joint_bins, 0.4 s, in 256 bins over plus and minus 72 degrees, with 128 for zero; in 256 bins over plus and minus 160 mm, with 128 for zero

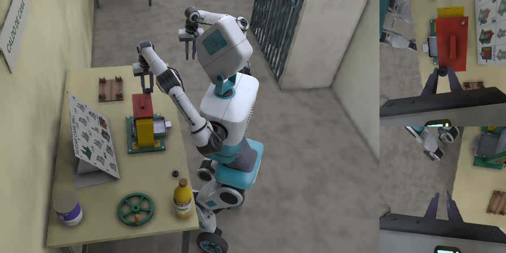R joints 139 65 -106 107 -61 111 -75, 360 -330 1085, 0 0 -100, 87 50 0, 24. L joints 137 -9 -133 63 -25 80 173, 479 -36 1036, 0 0 -100, 81 59 0, 28. Torso joints 294. Base. Camera -179 1175 2251, 22 -64 -73, -93 -37 4

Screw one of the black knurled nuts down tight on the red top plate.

128 128 128 128 128 128 128 48 128 128 128 129 128 127 128 47 128 128 128 128
